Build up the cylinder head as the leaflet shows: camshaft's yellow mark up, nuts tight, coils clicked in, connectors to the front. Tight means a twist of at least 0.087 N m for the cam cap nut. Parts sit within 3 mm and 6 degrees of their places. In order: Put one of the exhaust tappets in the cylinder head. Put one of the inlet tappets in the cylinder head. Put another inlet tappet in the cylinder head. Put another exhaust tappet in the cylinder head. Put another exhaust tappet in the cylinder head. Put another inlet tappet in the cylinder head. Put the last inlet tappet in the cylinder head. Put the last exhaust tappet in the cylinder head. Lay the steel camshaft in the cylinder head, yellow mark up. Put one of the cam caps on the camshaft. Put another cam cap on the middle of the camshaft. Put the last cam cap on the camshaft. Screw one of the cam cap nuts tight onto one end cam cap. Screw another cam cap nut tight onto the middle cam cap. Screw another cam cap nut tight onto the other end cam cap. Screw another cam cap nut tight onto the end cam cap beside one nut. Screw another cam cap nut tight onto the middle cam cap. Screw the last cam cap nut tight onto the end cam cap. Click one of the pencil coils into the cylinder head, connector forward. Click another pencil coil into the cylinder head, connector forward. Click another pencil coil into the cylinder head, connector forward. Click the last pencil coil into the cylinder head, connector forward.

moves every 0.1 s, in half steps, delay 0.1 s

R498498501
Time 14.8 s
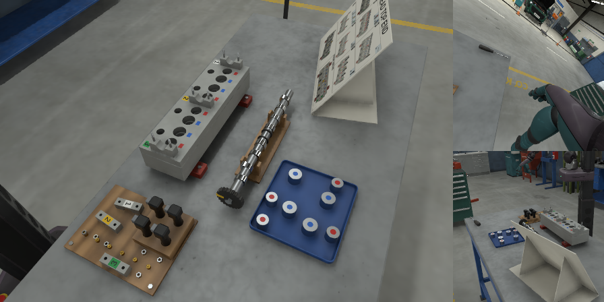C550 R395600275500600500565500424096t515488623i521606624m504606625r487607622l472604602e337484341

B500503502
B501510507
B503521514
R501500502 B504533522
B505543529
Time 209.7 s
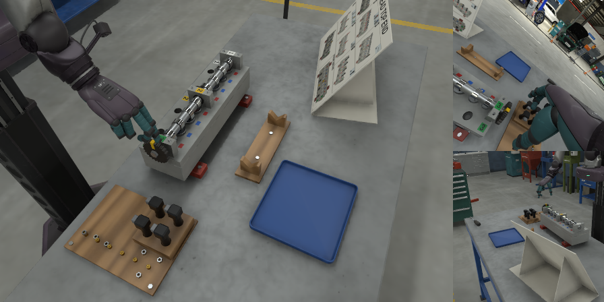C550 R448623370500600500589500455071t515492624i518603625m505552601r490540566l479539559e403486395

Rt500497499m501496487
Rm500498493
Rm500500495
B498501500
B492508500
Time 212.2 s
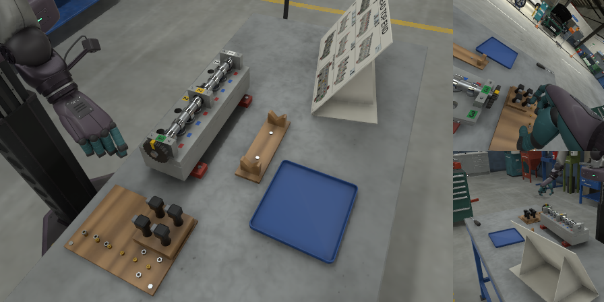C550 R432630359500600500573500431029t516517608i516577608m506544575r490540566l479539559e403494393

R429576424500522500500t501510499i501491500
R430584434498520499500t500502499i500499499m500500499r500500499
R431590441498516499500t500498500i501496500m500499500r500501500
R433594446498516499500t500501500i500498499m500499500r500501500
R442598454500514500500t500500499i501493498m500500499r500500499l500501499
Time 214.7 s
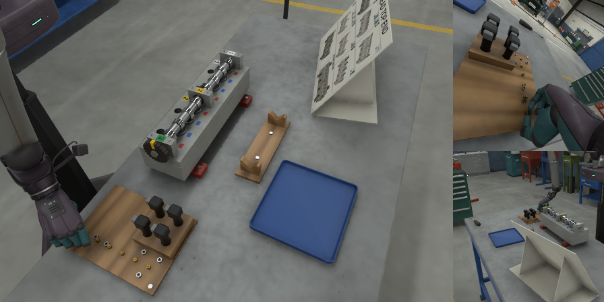C550 R410675337501600500556500417003t517534607i518560608m506543574r490540566l478539560e409537362

Ri501495500
Rt500502500i500495500
Rt500499499i500499499
Rt500501498i500497498m500500498r500500499l501500499
R498500501t501502497i501497497m500500497r500500497l501500497
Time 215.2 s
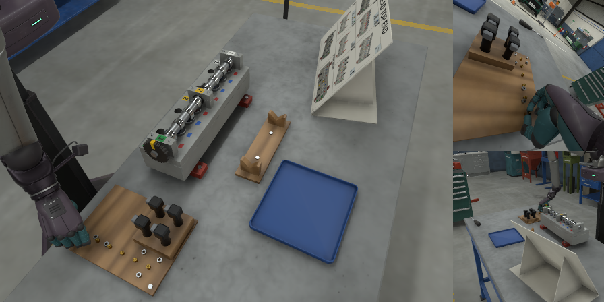C550 R410674337501600500556500417001t517534606i518557608m506543573r490540565l479539559e409537362

Rt501504498i501496498m500500497
Ri501495498m500500497r500500497l500500497
Rt500502500m500500497r500500497l500500498
Rm500500497l500500498
Rm500500497r500500497l500501498
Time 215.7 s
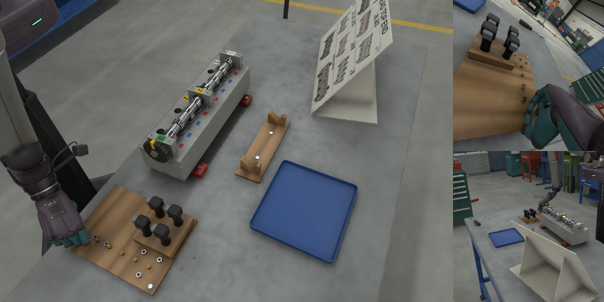C550 R410675337501600500556500417000t518535606i519556608m506544568r491540561l479539555e409537362

Rm500500497l500501498
R498486501
R498460501m500501498r499501499l500501498
R498424501
R499392502e485394535
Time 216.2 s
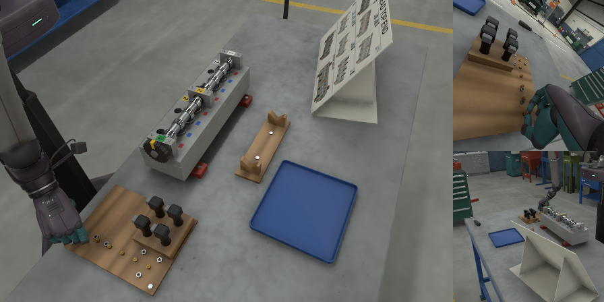C550 R410669337500600500556500417000t518535606i519555608m506544565r490541558l478541552e408532363

R503376505500498500500r500501499e477376548
R511372513500494500500e469372556
R521386522500484500500e461386554
R531410531500472500500e460408543
R541432540500460500500
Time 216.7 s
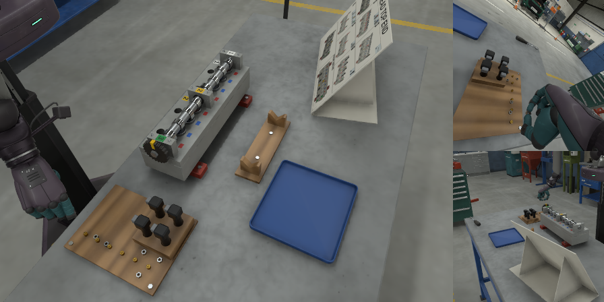C550 R413645340501600500562500421000t518535606i519555608m506545565r490542558l478541552e402507374

R549442544500454500500
R553446551500452500500
R556448556500452500500
R564452566500452500500
R571456578500452500500
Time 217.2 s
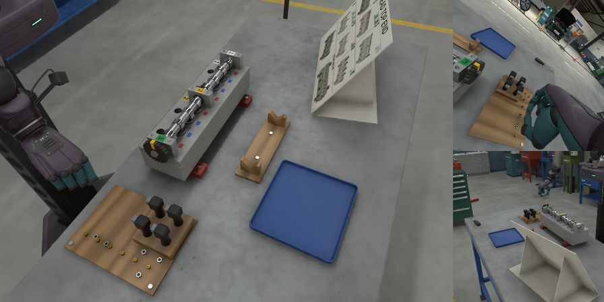C550 R426632353500600500587500450000t518535606i519555608m506545565r490542558l478541552e395496381

R576464590500456500500
R579474601500462500500
R581484610501468498500
R580494614502474499500
R578500615502478499500
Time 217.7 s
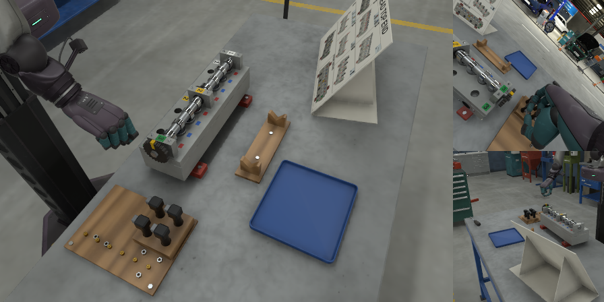C550 R442628372500600500596500472000t518535606i519555608m506545565r490542558l478541552e398491391

R576502615500482500500
R575502617500482500500
R576502615500482500500
R578502615501480498500
R576502615501480498500
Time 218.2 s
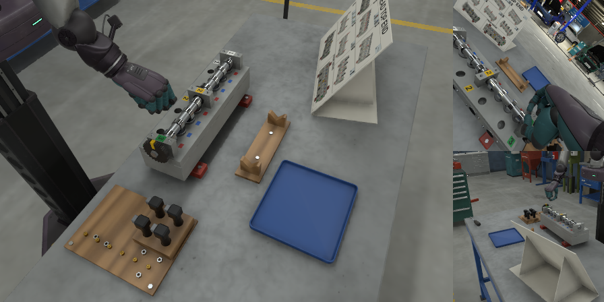C550 R459629397500600500599500486000t518535606i519555608m506545565r490542558l478541552e408493406

R576504615501482498500
R576502615500482500500
R578502615500482500500
R576502615500482500500
R576502615500482500500
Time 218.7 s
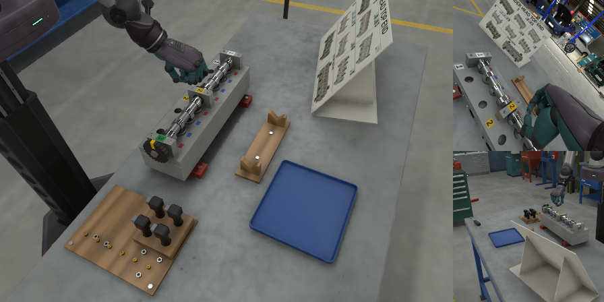C550 R478630424500600500600500501000t518535606i519555608m506545565r490542558l478541552e416496421

R574502612501480498500
R576502613501480498500
R574502612501480498500
R576502613500482500500
R572502612500482500500
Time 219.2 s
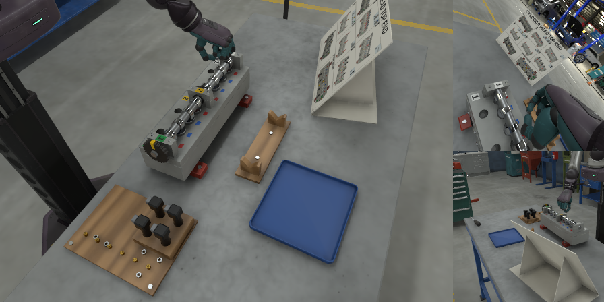C550 R493631445500600500599500514000t518535606i519555608m506545565r490542558l478541552e421503433

R565506599500484500500
R550514579501486498500
R534526552
R518538527
R506536510
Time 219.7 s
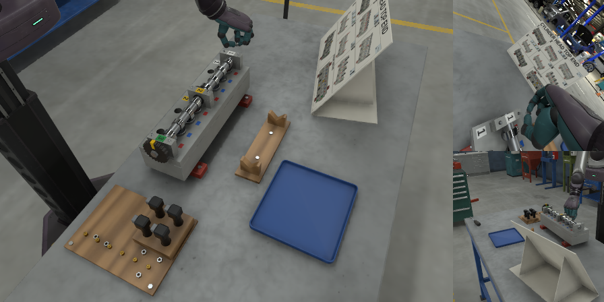C550 R504636462500600500597500523000t518535606i519555608m506545565r490542558l478541552e427512440

R499522502
R498508499
hold
hold
hold
R494500498
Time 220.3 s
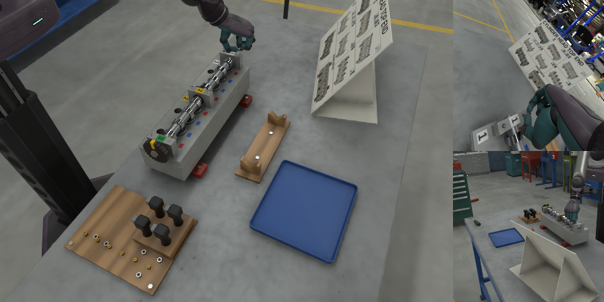C550 R505638462500600500597500523000t518535606i519555608m506545565r490542558l478541552e428514441

R494502500
R494506500
R496510499
R496512499
R496510499
R496508499
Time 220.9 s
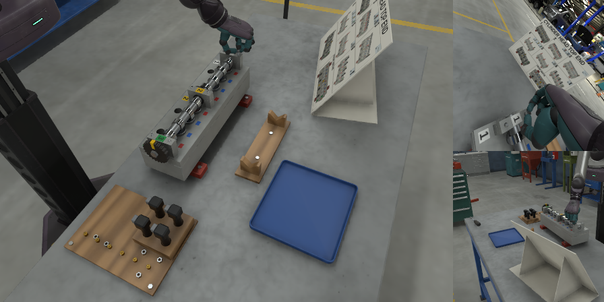C550 R504641462500600500597500523000t518535606i519555608m506545565r490542558l478541552e429516441

R496506499
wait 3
Rt500501500i500498499
R496500499t500500501i500499500
Rt500498500i500502500
Rt500496501i500503500
hold
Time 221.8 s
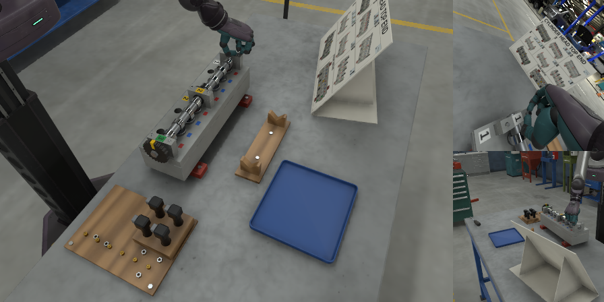C550 R504642462500600500597500523004t517533606i519558608m506545565r490542558l478541552e429517441

Rt500500499
hold
Rt500502499i500502500m500499502r500500502l500500502
R490496506501500498500t500501500m500499505r500498503l501498503
R476496514501498496500m500500506r500499506l501497503
R471496515502498494500i499501500m500500506l500499503
R483496502m500500504l500500502
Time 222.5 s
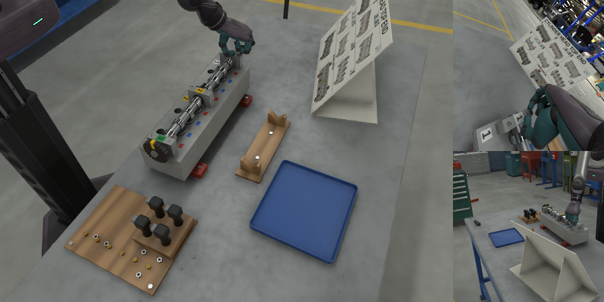C550 R502641463501600500597498523004t517533606i519561608m506544570r490540562l479539555e428515444

R498496485r500500502l500500502
R507498475r500500502
R506498470m500500501l500500502
R501498465i500499500
R508500471
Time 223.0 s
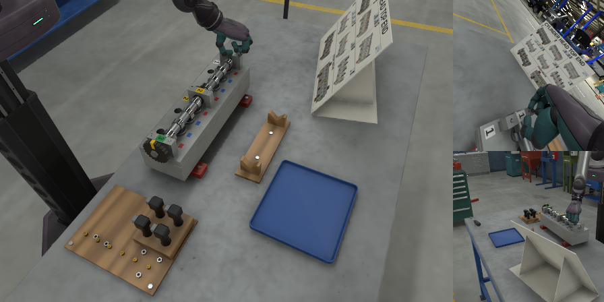C550 R502641460503600500597497524006t517533606i517564609m506543574r490540566l478539559e429515440

R525500490i501496499
R534498511
R521500522i500500499l501500501
R500498525
R490498524i500501500
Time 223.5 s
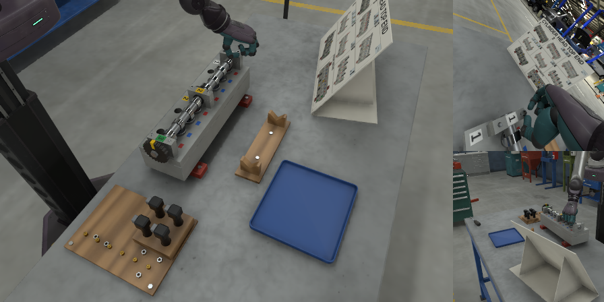C550 R507642460503600500597497524005t516532606i518561608m506543574r490540566l479539559e430518439

R491496529t502501500
R495498534t504501500
R488496532t505501500
R469496517t506502499
R463498490
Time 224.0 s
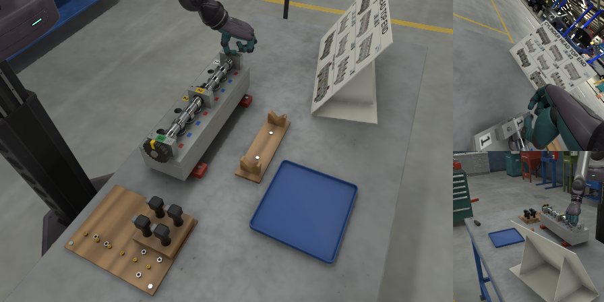C550 R504642466503600501597497524005t519533607i518561608m506543574r490540566l479539560e429517445

R474496475t499500500
R493496471
R505498474
R505498472
R500498467i499499500
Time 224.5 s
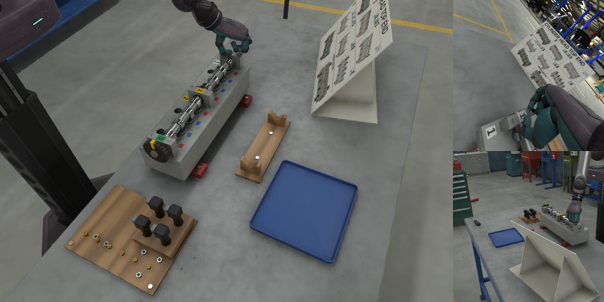C550 R502641463503600501597497524005t518533607i518563608m506543574r490540566l479539560e429515441

R507500475
R525500490i500496499
R533500509
R520500520i500499500
R500498525
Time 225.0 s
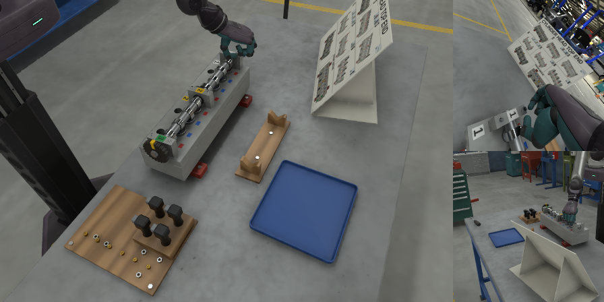C550 R506642459503600501597497524004t518533607i518561608m506543574r490540566l479539560e430518439

R492496525
R491496529
R496496532t503502499
R489498528
R470498511t503503498
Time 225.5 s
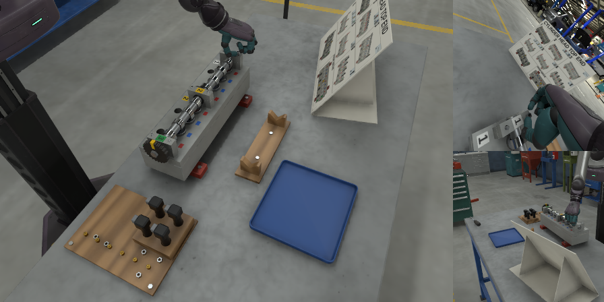C550 R505641465503600501597497524006t517531607i518561608m506543574r490540566l479539560e429518444

R460498488
R474494475t499500500
R492496473
R507498475
R505498472
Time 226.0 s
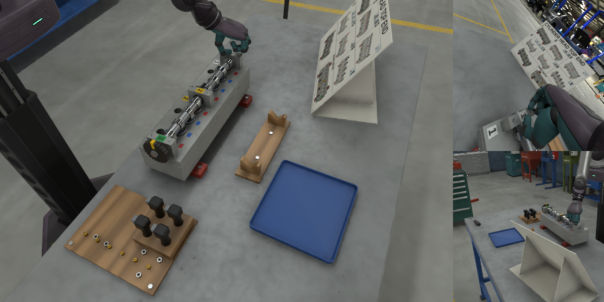C550 R501641463503600501597497524004t517533606i518561608m506543574r490540566l479539560e428515442

R501498465i500500499
R506500470
R525500490
R535500509i500498499
R522500520i500499500
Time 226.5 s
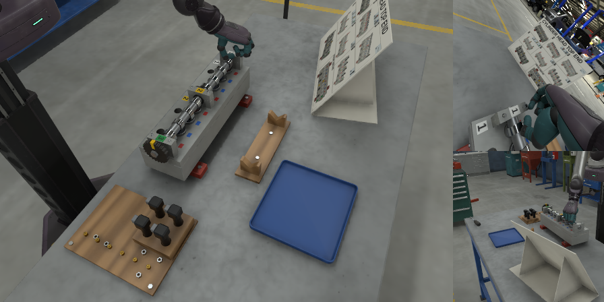C550 R505641459503600501597497524004t517533606i518562607m506543574r490540566l479539560e430517438

R500500523
R490496524t501500500
R491496529
R495496534
R496496524t505501499
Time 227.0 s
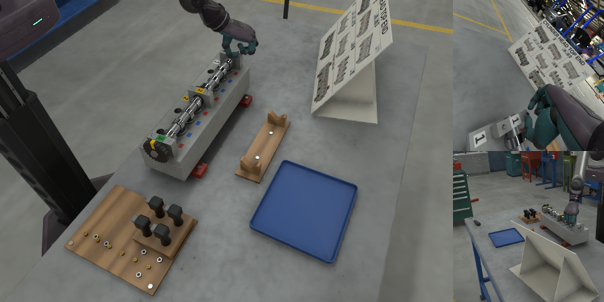C550 R505642463502600501597497524006t515531607i518561608m506543574r490540566l479539560e429518442

R492494500t505502499
R486496476t502502499
Rt499501500
Rt498500500
hold
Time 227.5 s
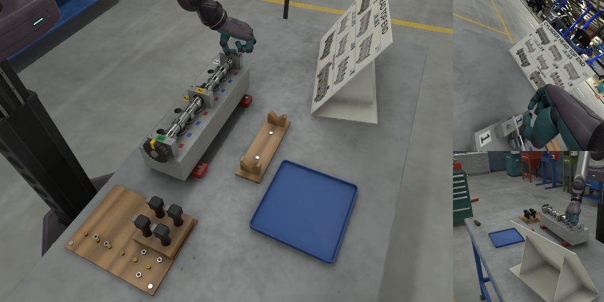C550 R504641462503600501597497524004t518533606i518561608m506543574r490540566l479539560e429516442

hold
R482500508
R470500513
R475500508
R491500494
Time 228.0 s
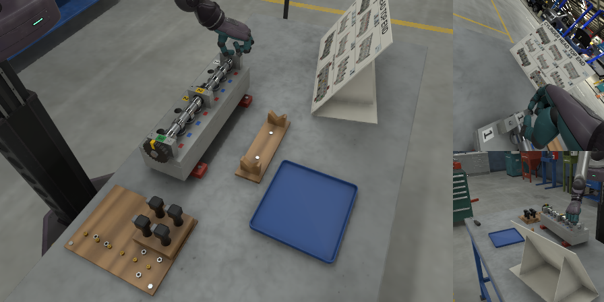C550 R501641464503600501597497524005t518533606i518562608m506543574r490540566l479539560e428515444

R505498481
R507498473
R503498466
R504498462i499501501
R517500473
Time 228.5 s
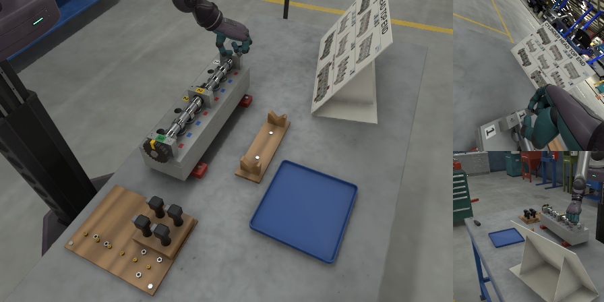C550 R502641461503600500597497524006t518533606i518564609m506543574r490540566l479539560e429515439

R532500496
R530498518
R510498523
R493498525
R489496526
